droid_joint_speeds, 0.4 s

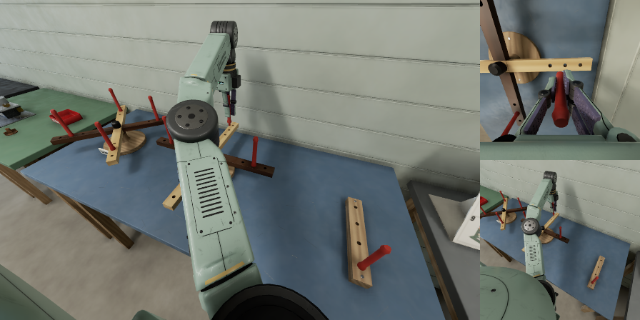R joints -49 110 85 37 81 109 -80, 801 321 186, -1 -1 -100, 100 -1 -1, 11. Torso joints 587. Base. Head 23 42. Camera 233 33 503, 68 29 -67, 39 -92 0

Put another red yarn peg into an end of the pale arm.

[0.04, -0.07, 0.04, -0.07, 0.04, -0.07, 0.00, 0.94, 0.000, 0.000, 0.000, 0.000, 0.00, 0.00]
